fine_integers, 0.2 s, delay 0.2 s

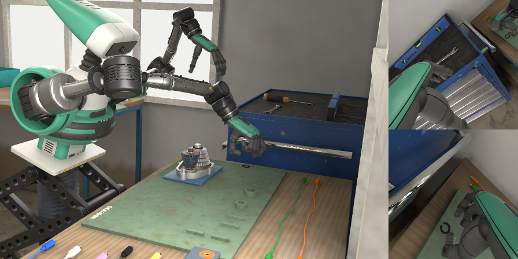R 623 88 37, -1 0 -100, 99 13 -1, 18, tips 16 24 107, 17 70 108, 6 43 74, -10 40 66, -21 39 59. L 380 330 266, 0 0 -100, -100 0 0, 96, tips 15 12 123, 21 -106 124, 4 -106 125, -13 -107 122, -28 -104 102. Base. Camera 963 -1169 422, -37 90 -23, 92 39 5
62252,8831,3666,-20624,-23580,104,1842,1643,2354,10678,1680,7045,10768,641,4347,7416,-963,4038,6593,-2105,3946,5913,37951,32998,26560,22217,-22211,-7,9600,1504,1199,12309,2109,-10566,12423,401,-10620,12530,-1254,-10690,12154,-2815,-10437,10222,0,0,0

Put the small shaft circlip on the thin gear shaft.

62404,8854,2292,-20648,-23582,20,1864,1660,2382,10679,1674,6996,10769,569,4354,7400,-966,4045,6595,-2083,3938,5915,37933,32972,26564,22213,-22211,-2,9600,1504,1199,12309,2109,-10566,12423,401,-10620,12530,-1254,-10690,12154,-2815,-10437,10222,1,4,1
